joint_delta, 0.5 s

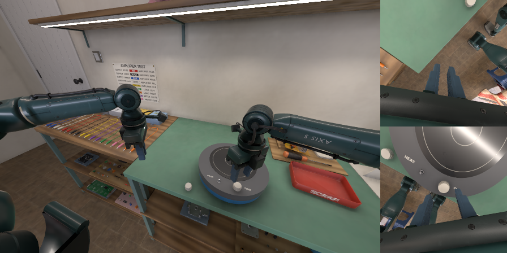R joints 95 20 -90 97 -85 91 33, 432 -25 134, 0 0 -100, 71 -71 0, 45. L joints 120 72 -110 121 102 -93 -12, 369 311 170, 0 0 -100, -87 -50 0, 16. Torso joints 335. Base. Camera 114 32 487, 80 30 -51, 35 -94 0

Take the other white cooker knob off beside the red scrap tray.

R461499470506456463507500 L500501500501500500500500 B500500500
